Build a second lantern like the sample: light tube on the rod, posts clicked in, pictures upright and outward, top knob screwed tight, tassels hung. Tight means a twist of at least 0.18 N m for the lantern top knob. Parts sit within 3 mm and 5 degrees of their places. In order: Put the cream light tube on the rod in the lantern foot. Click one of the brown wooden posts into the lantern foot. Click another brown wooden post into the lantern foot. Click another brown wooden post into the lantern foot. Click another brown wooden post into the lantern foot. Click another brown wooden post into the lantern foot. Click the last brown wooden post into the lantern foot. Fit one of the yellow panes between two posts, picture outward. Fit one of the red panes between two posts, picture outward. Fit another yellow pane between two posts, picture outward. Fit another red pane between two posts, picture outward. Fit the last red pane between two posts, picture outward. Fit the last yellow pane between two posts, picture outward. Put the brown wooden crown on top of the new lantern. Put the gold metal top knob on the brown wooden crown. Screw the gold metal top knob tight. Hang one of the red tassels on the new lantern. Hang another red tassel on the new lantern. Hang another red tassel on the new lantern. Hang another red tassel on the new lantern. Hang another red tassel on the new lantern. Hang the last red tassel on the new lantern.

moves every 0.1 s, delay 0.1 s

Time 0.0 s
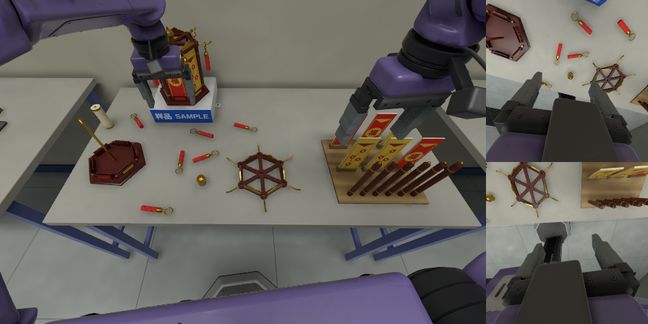C555 R557569310500600500599500512094e623547270 L455589356500600500599500512094e440519275 E493555

hold
R500498500 L500498500
R500492500e500492500 L500492500e500492500
R500484500e500484500 L500485500e500484500
R500477499e500477500 L500477500e500477500
R500472499e499473500 L499471499e500475499
R500471499e499473500 L500470499e500475499
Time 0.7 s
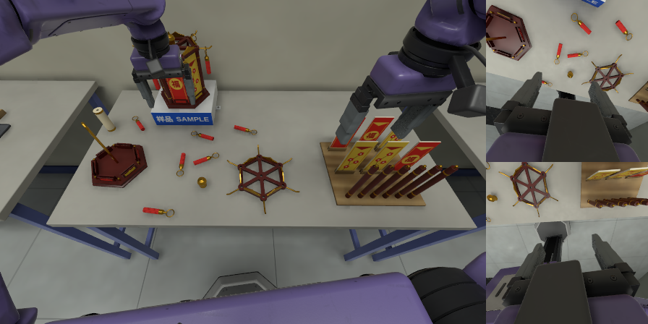C555 R557569310500600500599500512094e623546270 L455588356500600500599500512094e440519275 E493555

R500474500e499475500 L500473500e500476500
R500475500e500476500 L500476500e500477500
R500476501e500476500 L500477500e500477500
R500477500e500477500 L500478500e500477500
R500478500e500477500 L500477500e500477500
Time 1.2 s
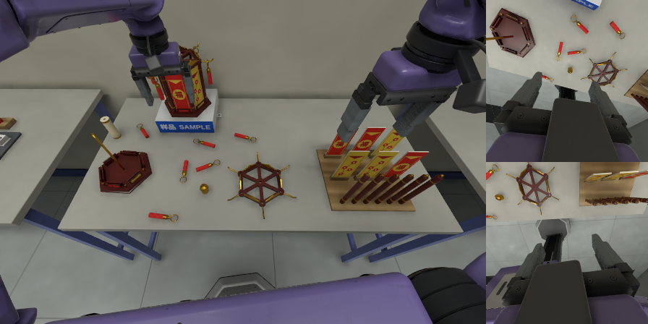C555 R557567310500600500599500512094e623545270 L455587356500600500599500512094e440519275 E493555

R500477500e500477500 L499477500e500477500
R500477500e500477500 L500477500e500477500
R500480500e501479500 L500480500e500477500
R499486500e502484501 L500487500e500480501
hold
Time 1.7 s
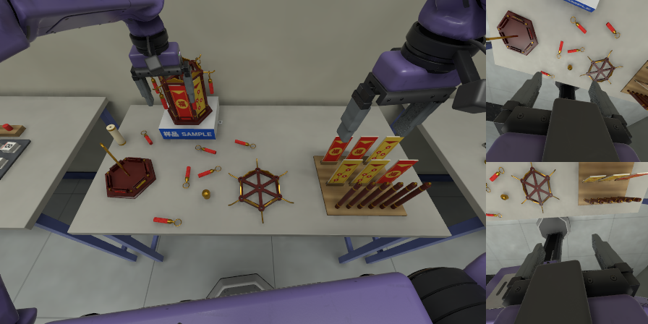C555 R557568310500600500599500512094e623546270 L455587356500600500599500512094e440519275 E493555

L500499500
R500500500
hold
hold
hold
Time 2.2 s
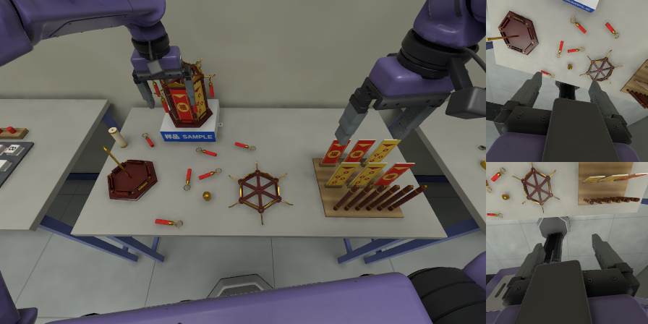C555 R557569310500600500599500512094e623547270 L455589356500600500599500512094e440519275 E493555

B500500495
R500500500 B500500485
B500500472
R502500499 L502499500 B500500460
B500500449
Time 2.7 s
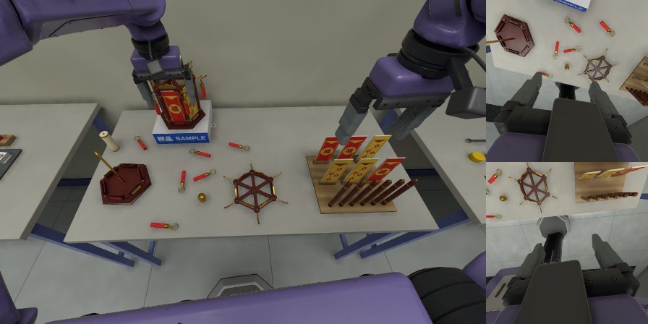C555 R557569310500600500599500512094e623547272 L455589356500600500599500512094e439519274 E493555

B500500440
R501500499 L502500500 B500500433
L501500500 B500500428
B500500424
B500500423
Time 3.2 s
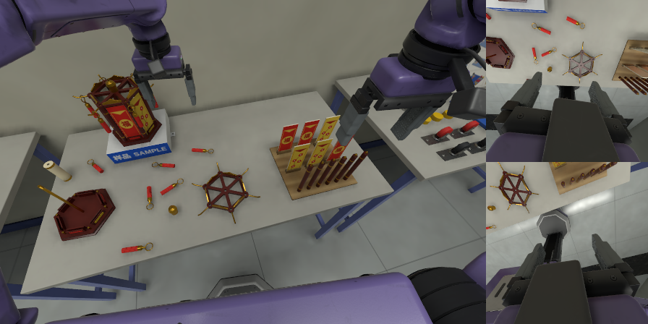C555 R557570310500600500599500512094e622547273 L455589356500600500599500512094e438519273 E493555

B500500424
B500500427
B500500433
B500500440
B500500449
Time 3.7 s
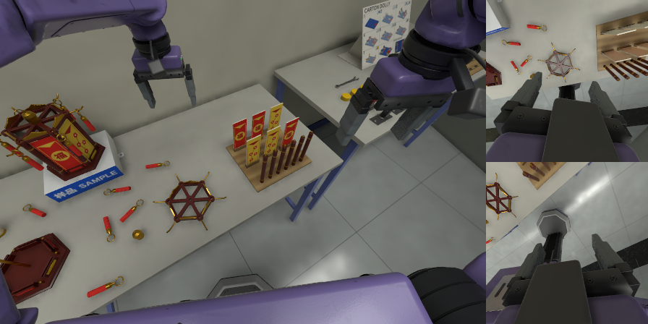C555 R557570310500600500599500512094e622547272 L455589356500600500599500512094e438519274 E493555

B500500459
L498500499 B500500471
B500500484
R498499501 L497500499
hold
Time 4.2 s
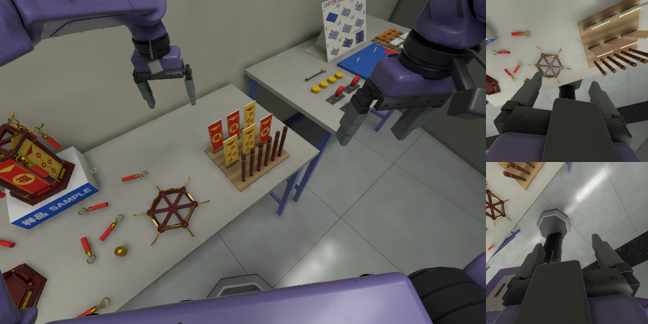C555 R557570310500600500599500512094e623547270 L455589356500600500599500512094e439519275 E493555

L498500500
hold
hold
hold
hold
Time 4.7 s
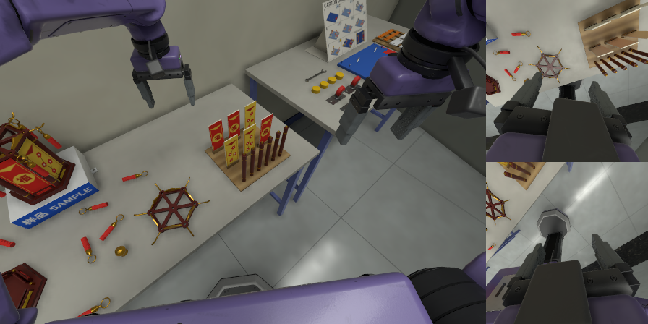C555 R557569310500600500599500512094e623547270 L455589356500600500599500512094e440519275 E493555

hold
hold
E514501
E541502
E576504
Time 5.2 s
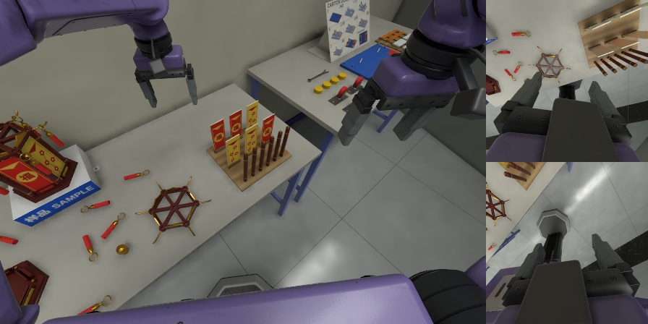C555 R559569308500600500600500509094e624547267 L458589357500600500600500509094e441519277 E495555

E605505
E621506
E620507
E602506
E569504
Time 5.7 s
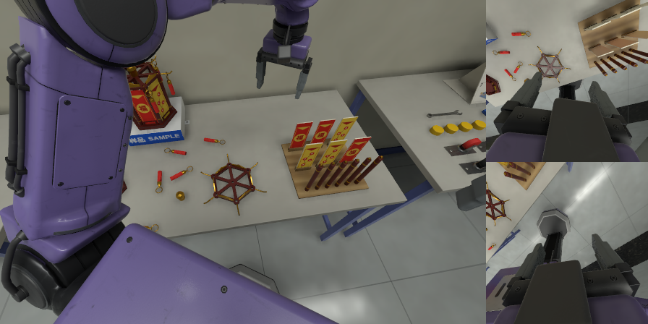C557 R593569261500600500587500450094e622546189 L539588359500600500587500450094e478518303 E530557

hold
hold
hold
hold
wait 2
R507506494 L485502505501496499466
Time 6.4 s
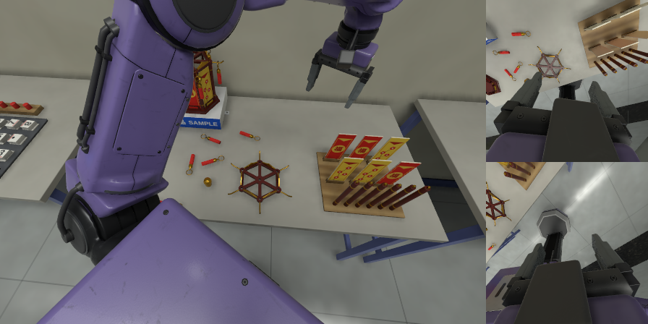C557 R596569250500600500580500440094e616546174 L555588353500600500580500440094e487518306 E537557

R516513487 L469503511502491498500
R527523477 L453505516504487497500
R534528471 L443505519505484498500
R535529470 L436507521505482498500
R532527473 L432507523506481498500
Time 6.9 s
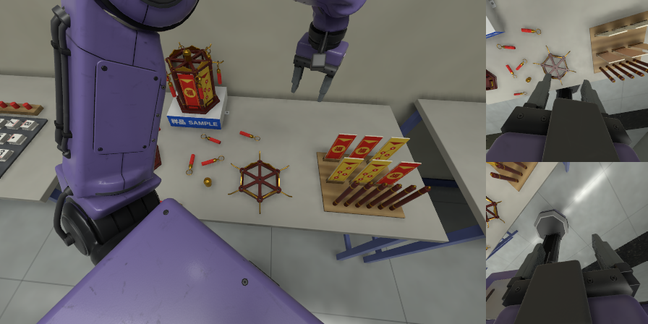C557 R605576242500600501580501440094e616557167 L540590359503600505588500452060e478512303 E537557

R529524477 L430508524506481498500
R526521479 L429508525506480498500
R523519481 L429509525506480499500
R521517483 L429508524507480500500
R519516484 L429508524507480500500
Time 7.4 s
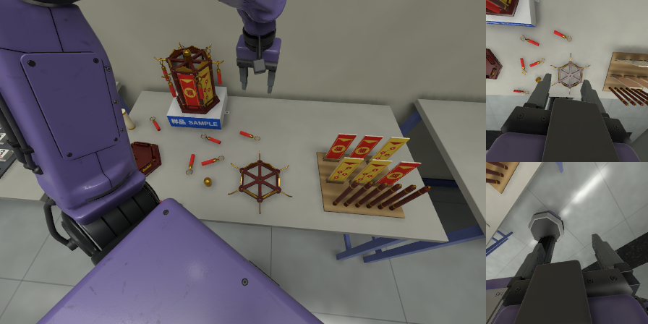C557 R618587231500600501580501440094e614574158 L507594370504599515598499482060e463506298 E537557

R517514486 L428508524507480501500e493497492
R515512488 L428508525507480501500e498499496
R512509491e494503493 L427508525507480502500
R508506494e495500494 L428508524507480502500
L427509524507479502500
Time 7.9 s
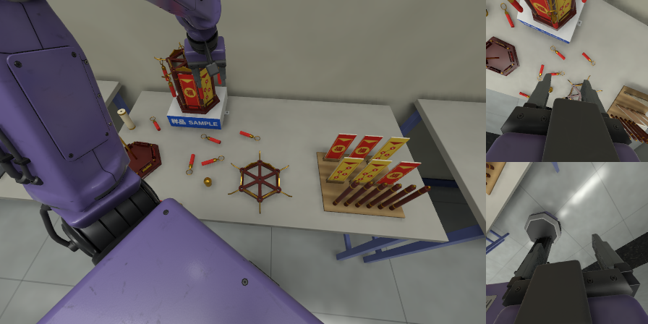C557 R626593225500600501580500440094e610579153 L474598381497597525599499514060e457505295 E537557

L427509524507479503500
L426509525507479504500
L427509524507480504500
L427510523507479504500
L426512522506479505500
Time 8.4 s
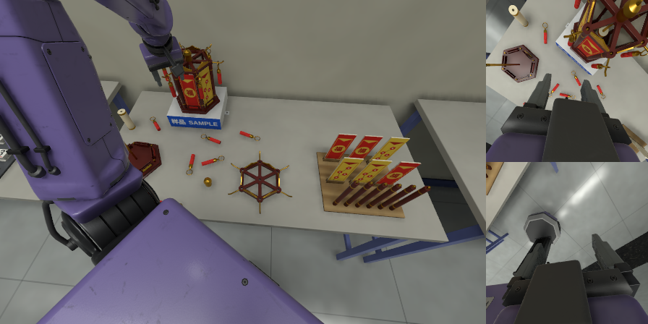C557 R627594224500600500580500440094e609579152 L440603392484593532589499546060e455508303 E537557

L426514521506478506500
L428520520506477506500
L431526519506476507500
L435534519506475508500
L439540519506474508500
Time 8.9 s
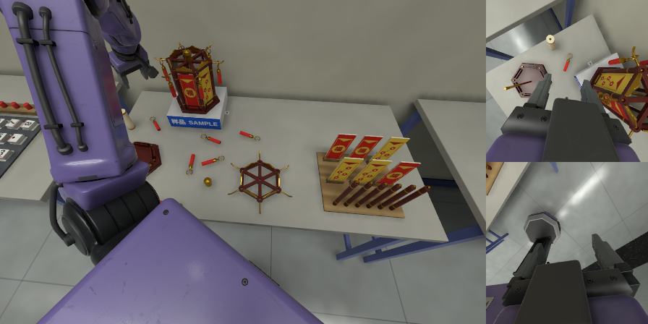C557 R627594224500600500580500440094e609579152 L406611401466589531567500575060e454518319 E537557

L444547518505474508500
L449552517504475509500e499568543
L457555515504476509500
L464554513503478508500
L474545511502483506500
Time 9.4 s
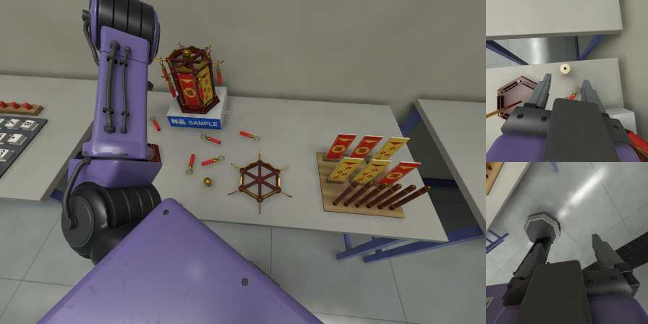C557 R627594224500600500580500440094e609579152 L380633408444581517531501595060e453546340 E537557

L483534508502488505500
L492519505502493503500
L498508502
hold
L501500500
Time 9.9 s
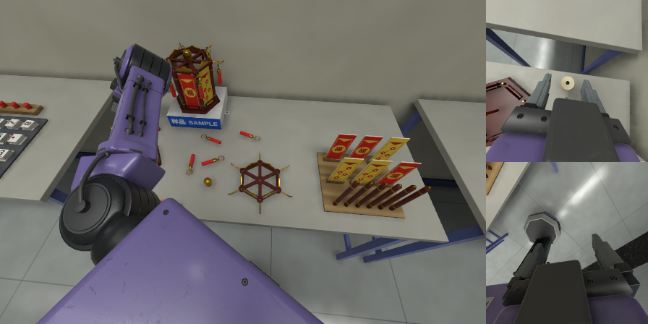C557 R627594224500600500580500440094e609579152 L372647411436577508512500599060e449567345 E537557

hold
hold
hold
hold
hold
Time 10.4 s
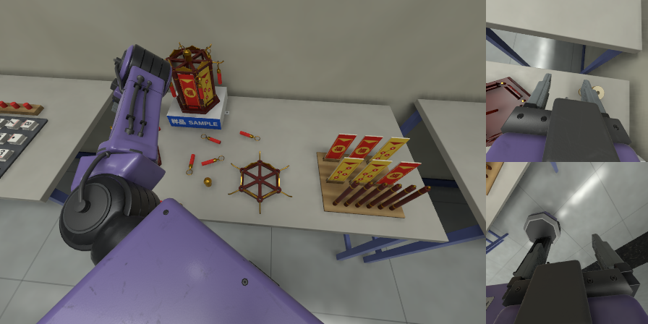C557 R627594224500600500580500440094e609579152 L372648411436577508512500599060e449567345 E537557

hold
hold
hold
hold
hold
